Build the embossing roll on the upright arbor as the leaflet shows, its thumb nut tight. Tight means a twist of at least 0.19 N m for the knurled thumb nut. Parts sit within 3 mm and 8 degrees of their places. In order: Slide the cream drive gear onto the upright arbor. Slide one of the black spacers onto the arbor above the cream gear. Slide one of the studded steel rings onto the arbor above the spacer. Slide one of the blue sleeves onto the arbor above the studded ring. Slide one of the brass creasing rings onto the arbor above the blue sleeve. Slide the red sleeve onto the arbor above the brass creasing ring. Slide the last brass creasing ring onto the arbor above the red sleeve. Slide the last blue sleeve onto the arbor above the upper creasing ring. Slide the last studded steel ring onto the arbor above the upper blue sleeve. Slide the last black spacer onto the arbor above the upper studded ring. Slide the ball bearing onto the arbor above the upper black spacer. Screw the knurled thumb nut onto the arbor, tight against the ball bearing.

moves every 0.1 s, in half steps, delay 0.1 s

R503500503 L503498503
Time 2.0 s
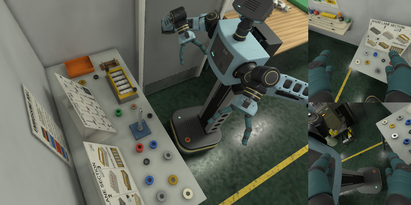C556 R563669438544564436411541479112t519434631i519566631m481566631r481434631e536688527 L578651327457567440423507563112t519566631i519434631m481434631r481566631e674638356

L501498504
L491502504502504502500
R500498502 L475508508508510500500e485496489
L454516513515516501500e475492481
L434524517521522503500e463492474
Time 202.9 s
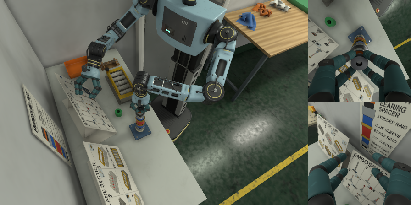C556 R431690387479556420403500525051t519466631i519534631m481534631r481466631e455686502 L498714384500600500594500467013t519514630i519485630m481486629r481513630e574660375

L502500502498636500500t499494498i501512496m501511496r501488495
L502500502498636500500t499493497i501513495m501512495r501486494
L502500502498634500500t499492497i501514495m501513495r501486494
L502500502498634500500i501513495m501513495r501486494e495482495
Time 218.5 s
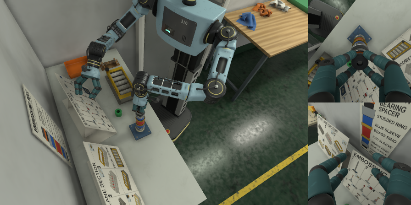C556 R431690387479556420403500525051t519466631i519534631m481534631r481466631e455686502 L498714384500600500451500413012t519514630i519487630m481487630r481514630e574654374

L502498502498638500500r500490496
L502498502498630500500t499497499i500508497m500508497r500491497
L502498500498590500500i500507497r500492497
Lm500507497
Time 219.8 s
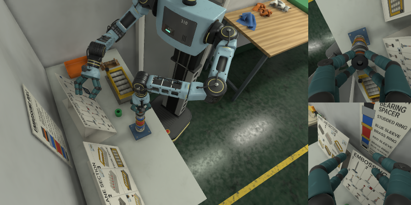C556 R431690387479556420403500525051t519466631i519534631m481534631r481466631e455686502 L498714384500600499402500483022t518520631i519481630m481481631r481519631e574653373

L502500500500404500500i500497500m500497500r500503500e496502501
L502500500502374500500i500499500
L500498502502364500500
L502498502502362502500
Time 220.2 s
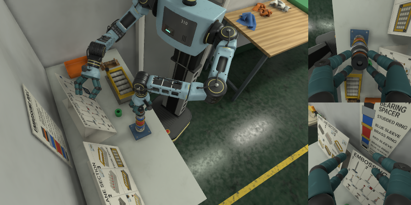C556 R431690387479556420403500525051t519466631i519534631m481534631r481466631e455687502 L498714384500600500428500431030t519523631i519477631m481477631r481523631e574654373

L502498502500362500500
L502500502502360500500
L500500502502360500500
L502500502502362500500e499510504
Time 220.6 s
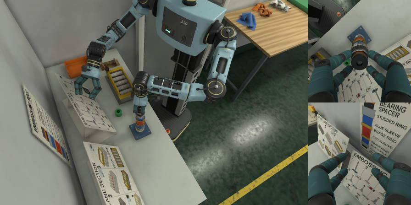C556 R431690387479556420403500525051t519466631i519534631m481534631r481466631e455687502 L498714384500600500506500400030t519523631i519477631m481477631r481523631e574657374

L502498502500362500500
L502498502500362500500
L502498502500362502500
L502500502500362502500
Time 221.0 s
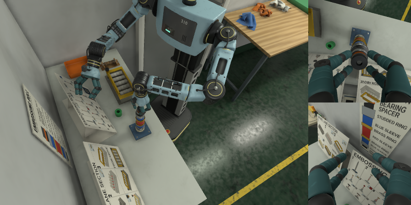C556 R431690387479556420403500525051t519466631i519534631m481534631r481466631e455686502 L498714384500600500580499439030t519523631i519477631m481477631r481523631e574659375

L502500502500362502500
L502500502502362500500e497516507
L502500502502362502500
L502498502502362502500
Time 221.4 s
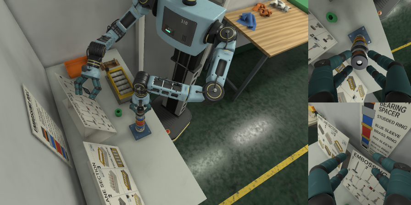C556 R431690387479556420403500525051t519466631i519534631m481534631r481466631e455686502 L498714384500600500598500521030t519523631i519477631m481477631r481523631e574663376

L502498502500362500500
L500498502500362500500e496516509
L500500502500362500500
L500500502500362502500
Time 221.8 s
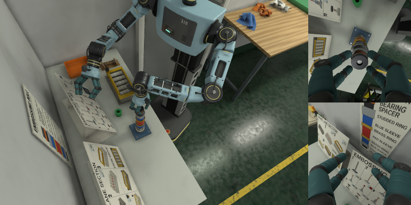C556 R431690387479556420403500525051t519466631i519534631m481534631r481466631e455686502 L498714384500600500548500588030t519523631i519477631m481477631r481523631e574666378

L502498502500360502500
L504498501500360502500
L502500502502362500500e497520513
L502500502502362500500
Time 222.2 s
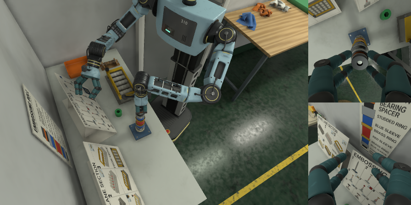C556 R431690387479556420403500525051t519466631i519534631m481534631r481466631e455686502 L498714384500600500464500593030t519523631i519477631m481477631r481523631e574671380

L502500502500370500500
L502500502500410500500
L502498502500454500500
hold
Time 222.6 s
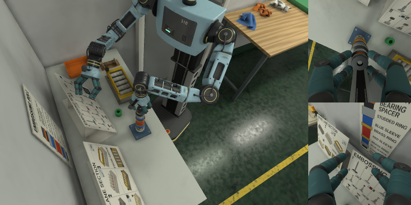C556 R431690387479556420403500525051t519466631i519534631m481534631r481466631e455686502 L498714384500600500413500548030t519523631i519477631m481477631r481523631e573674383

hold
hold
L500500502498506500500t500495500i500504500m500505500r500495500
L500500502498510500500
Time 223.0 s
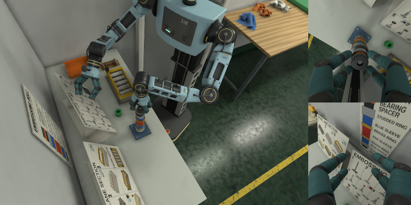C556 R431690387479556420403500525051t519466631i519534631m481534631r481466631e455686502 L498714384500600500411500546028t519522631i519478631m481478631r481522631e573674383

L502498502500512500500t500495500i500504500r500495500
L502498502500510500500t500496500i500504500m500504500r500496500
L502498502500510500500t500497499i500503499m500503499r500496499
L502500502500518500500t500492497i500512496m500512496r500488496
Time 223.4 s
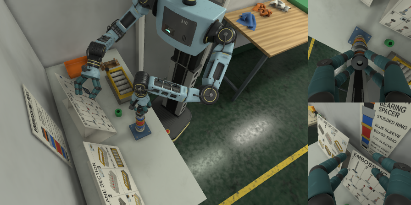C556 R431690387479556420403500525051t519466631i519534631m481534631r481466631e455686502 L498714384500600500415500552018t519516631i519483631m481483631r481517631e573673382

L502500502500556500500t500487495i500519492m500519492r500481492
L502498502500596500500t500490496i500514495m500515494r500485494e503478485
L502498502498624500500t500493497i500511496m500512495r500487495
L502498502498634500500t499494498m500511496r500488496
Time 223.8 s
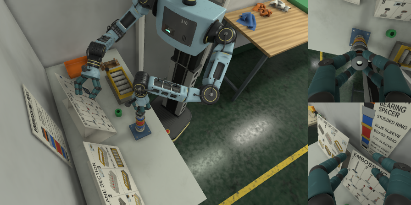C556 R431690387479556420403500525051t519466631i519534631m481534631r481466631e455686502 L498714384500600500449500586011t519513630i519486630m481486630r481514630e573671380

L502498502498638500500t499495498i500509496m500510496r500490496
L502498502500638500500t499496499i500508497m500509497r500491497
L502498502500638500500i500507498m500508498r500492497e501472485
L502498500500638500500t500496499m500507497
